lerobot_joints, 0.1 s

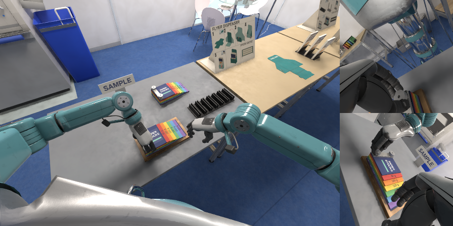R joints 50 34 -71 107 60 -56 -7, 393 -40 118, 0 0 -100, 32 95 0, 39, tips 15 20 124, 21 74 126, 4 74 125. L joints 38 44 -57 100 90 -79 -81, 324 169 79, -1 0 -100, 53 85 -1, 17, tips 19 -32 124, 21 -64 125, 4 -63 124. Torso joints 437. Base. Camera 104 16 636, 60 13 -79, 21 -98 0
{"right_j1.pos": 50.2, "right_j2.pos": 34.3, "right_j3.pos": -70.8, "right_j4.pos": 106.7, "right_j5.pos": 59.8, "right_j6.pos": -55.8, "right_j7.pos": -6.9, "right_grip.pos": 41, "right_thumb_x.pos": 14.6, "right_thumb_y.pos": 19.8, "right_thumb_z.pos": 124.0, "right_index_x.pos": 21.2, "right_index_y.pos": 73.9, "right_index_z.pos": 125.7, "right_middle_x.pos": 4.0, "right_middle_y.pos": 73.9, "right_middle_z.pos": 125.5, "left_j1.pos": 38.3, "left_j2.pos": 44.3, "left_j3.pos": -57.5, "left_j4.pos": 100.2, "left_j5.pos": 89.9, "left_j6.pos": -79.0, "left_j7.pos": -80.7, "left_grip.pos": 18, "left_thumb_x.pos": 18.5, "left_thumb_y.pos": -31.6, "left_thumb_z.pos": 123.6, "left_index_x.pos": 21.3, "left_index_y.pos": -64.0, "left_index_z.pos": 125.3, "left_middle_x.pos": 4.3, "left_middle_y.pos": -62.8, "left_middle_z.pos": 124.1, "t1.pos": 437.1, "forward.pos": 0.0, "left.pos": 0.0, "turn_left.pos": 0.0}

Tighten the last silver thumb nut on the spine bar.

{"right_j1.pos": 50.2, "right_j2.pos": 34.4, "right_j3.pos": -70.8, "right_j4.pos": 106.6, "right_j5.pos": 59.8, "right_j6.pos": -55.8, "right_j7.pos": -7.0, "right_grip.pos": 41, "right_thumb_x.pos": 14.6, "right_thumb_y.pos": 19.7, "right_thumb_z.pos": 124.0, "right_index_x.pos": 21.2, "right_index_y.pos": 74.0, "right_index_z.pos": 125.7, "right_middle_x.pos": 4.1, "right_middle_y.pos": 74.7, "right_middle_z.pos": 125.8, "left_j1.pos": 37.7, "left_j2.pos": 44.9, "left_j3.pos": -57.1, "left_j4.pos": 101.3, "left_j5.pos": 89.1, "left_j6.pos": -77.4, "left_j7.pos": -78.6, "left_grip.pos": 1, "left_thumb_x.pos": 15.0, "left_thumb_y.pos": -47.1, "left_thumb_z.pos": 118.1, "left_index_x.pos": 20.8, "left_index_y.pos": -51.5, "left_index_z.pos": 121.3, "left_middle_x.pos": 4.6, "left_middle_y.pos": -58.3, "left_middle_z.pos": 122.5, "t1.pos": 437.1, "forward.pos": 0.1, "left.pos": -0.2, "turn_left.pos": 0.0}
